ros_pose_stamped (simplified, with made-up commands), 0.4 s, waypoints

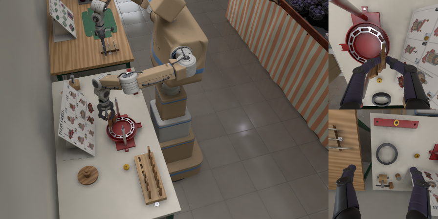R 380 -351 314, 0 0 -100, 0 100 0, 126, tips 0 -74 146, 0 74 147. L 457 159 174, 0 0 -100, 100 -1 0, 4, tips 0 12 145, 0 -9 146. Base. Camera 456 1266 1537, -20 -61 -77, -96 29 1
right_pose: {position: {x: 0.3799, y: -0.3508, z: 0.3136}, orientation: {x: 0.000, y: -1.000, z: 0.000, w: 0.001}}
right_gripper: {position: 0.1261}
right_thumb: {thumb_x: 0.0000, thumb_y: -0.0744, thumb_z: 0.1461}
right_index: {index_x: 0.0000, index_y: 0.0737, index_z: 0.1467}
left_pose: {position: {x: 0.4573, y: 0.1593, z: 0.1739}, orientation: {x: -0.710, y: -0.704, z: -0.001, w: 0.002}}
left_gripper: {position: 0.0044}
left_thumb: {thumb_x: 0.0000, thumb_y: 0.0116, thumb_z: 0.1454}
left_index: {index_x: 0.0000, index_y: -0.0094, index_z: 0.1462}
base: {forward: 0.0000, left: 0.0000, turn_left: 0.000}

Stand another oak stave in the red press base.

right_pose: {position: {x: 0.3798, y: -0.3507, z: 0.3137}, orientation: {x: 0.000, y: -1.000, z: 0.001, w: 0.001}}
right_index: {index_x: 0.0000, index_y: 0.0736, index_z: 0.1468}
left_pose: {position: {x: 0.4583, y: 0.1577, z: 0.1632}, orientation: {x: -0.710, y: -0.704, z: 0.002, w: 0.006}}
left_gripper: {position: 0.0000}
left_thumb: {thumb_x: 0.0000, thumb_y: -0.0010, thumb_z: 0.1397}
left_index: {index_x: 0.0000, index_y: 0.0080, index_z: 0.1374}
base: {forward: 0.0002, left: -0.0001, turn_left: 0.000}
